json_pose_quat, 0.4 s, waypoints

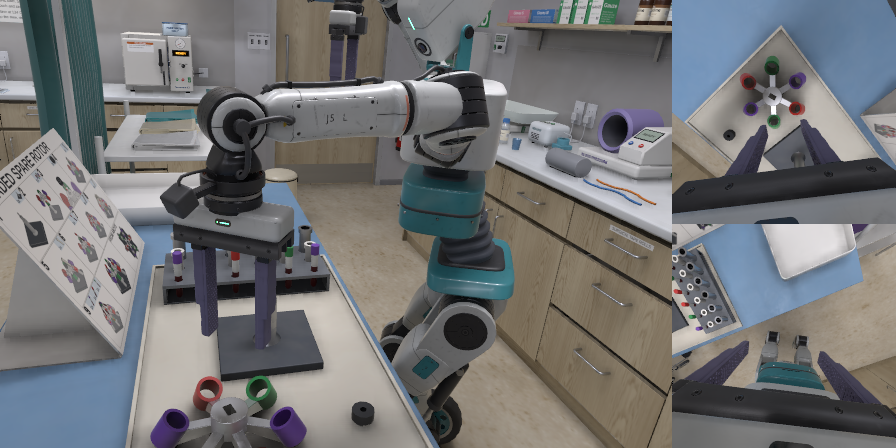R 299 57 351, 0 0 -100, 0 -100 0, 128. L 247 742 132, 0 -1 -100, 100 -4 0, 61. Base. Camera 13 1221 486, 22 -90 -37, -96 -26 6
{"right": {"position": [0.299, 0.057, 0.351], "rotation": [0.001, -1.000, 0.000, 0.000], "gripper": 0.128}, "left": {"position": [0.247, 0.742, 0.132], "rotation": [0.006, 0.721, 0.693, -0.003], "gripper": 0.061}, "base": [0.000, 0.000, 0.000]}

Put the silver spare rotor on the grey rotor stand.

{"right": {"rotation": [0.000, -1.000, 0.000, 0.000]}, "left": {"position": [0.231, 0.793, 0.093], "rotation": [-0.002, 0.591, 0.807, -0.001]}}
